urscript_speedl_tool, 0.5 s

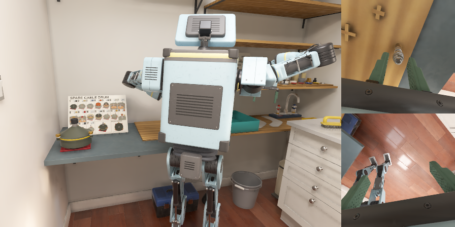R 598 242 1314, 0 100 0, 95 0 -31, 110. L 19 468 1467, 0 100 0, 36 0 -93, 35. Base. Camera 1359, 1 25 97, 100 -3 0

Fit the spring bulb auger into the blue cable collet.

speedl(in_tool([0.000, 0.000, 0.000, 0.00, 0.00, 0.00]), a=5) # right
rq_move(0) # right
speedl(in_tool([0.000, -0.001, 0.032, 0.00, 0.00, 0.00]), a=5) # left
rq_move(175) # left
set_base([0.000, 0.000, 0.000])
